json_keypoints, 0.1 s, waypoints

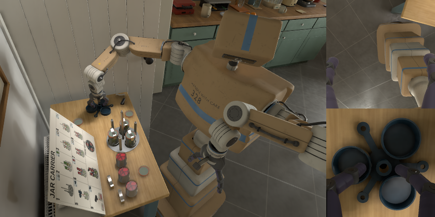R 357 -568 32, -9 -29 -95, -96 29 0, 44, tips 0 -30 146, 0 30 147. L 295 195 274, 0 0 -100, -1 -100 0, 126, tips 0 75 146, 0 -74 147. Base. Camera 699 348 955, -50 -51 -70, -78 62 10
{"right": {"points": [368.2, -533.3, 146.5, 387.4, -577.6, 32.1, 326.6, -559.0, 32.4], "thumb": [0.0, -30.3, 145.8], "index": [0.0, 29.9, 146.8]}, "left": {"points": [295.0, 194.5, 393.5, 294.8, 121.8, 273.3, 295.6, 267.9, 273.7], "thumb": [0.0, 74.6, 146.0], "index": [0.0, -74.1, 146.5]}, "base": [0.0, 0.0, 0.000]}

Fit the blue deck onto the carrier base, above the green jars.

{"right": {"points": [367.5, -533.4, 134.6, 387.6, -577.2, 20.1, 326.4, -559.4, 20.3], "thumb": [0.0, -30.4, 146.7], "index": [0.0, 30.3, 146.9]}, "left": {"points": [295.3, 195.2, 393.5, 295.4, 121.8, 273.8, 295.0, 267.9, 273.3]}}
